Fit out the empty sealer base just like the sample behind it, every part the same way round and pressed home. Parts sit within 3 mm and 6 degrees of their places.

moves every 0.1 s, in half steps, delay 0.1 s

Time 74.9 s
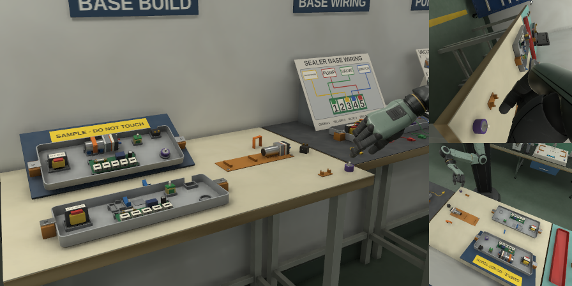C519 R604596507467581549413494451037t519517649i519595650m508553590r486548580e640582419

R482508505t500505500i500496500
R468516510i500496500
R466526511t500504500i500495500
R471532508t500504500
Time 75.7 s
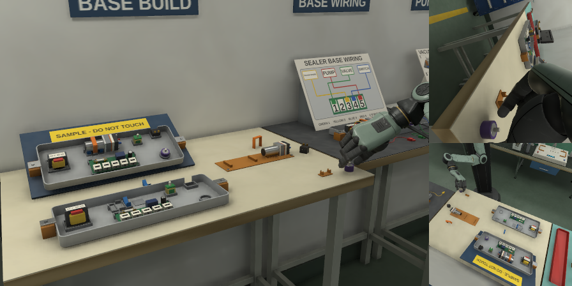C519 R596605510467581549413494451025t519526649i520587650m508553590r486548580e642582418

R500506500t500504500i500496500
Rt500504500
Rt500504500i500496500
Rt500504500
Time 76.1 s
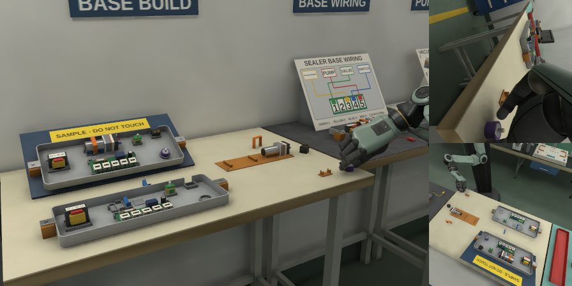C519 R596606510467581549413494451017t519531649i520582650m508553590r486548580e642582417

Rt500504500i500496500
Rt500505500i500496500
Rt500505500
Rt500504500i501496500
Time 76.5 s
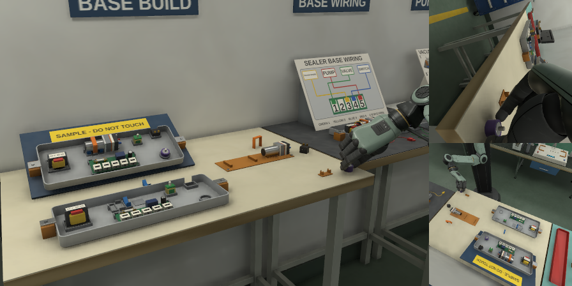C519 R596606510467581549413494451011t520536649i520579650m508553590r486548580e642582417

Rt500502499i500498499
Rt501508498i501492498m500500497r500501497
Rt501513496i502487496m500499496r500500496
Rt501515495i502486496
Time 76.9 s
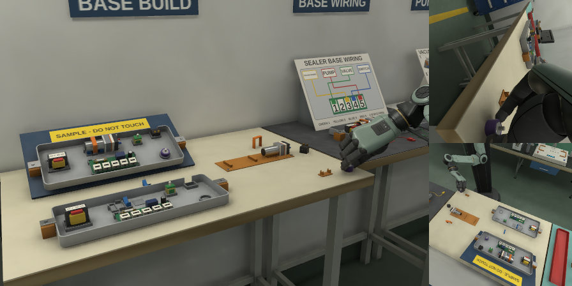C519 R596606510467581549413494451009t520537649i521577650m508553588r486549578e642582417

R498498501m500500496r500500497
R496486501t501514496m500500496r500500497
R489474498500502500500m500500496r500500497
R472466495500504500500m500500496r500501497
